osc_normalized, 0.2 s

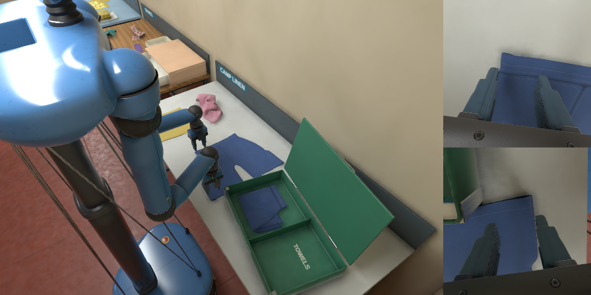R 334 -82 58, -1 0 -100, -100 9 1, 45. L 429 199 58, 0 -1 -100, 100 -4 0, 45. Base. Camera -37 -791 1111, 37 61 -70, 83 -56 -4

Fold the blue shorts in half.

[0.029, 0.005, -0.117, 0.002, -0.005, -0.014, 0.04, 0.026, 0.009, -0.116, 0.000, 0.000, 0.000, 0.04, 0.000, 0.000, 0.000]
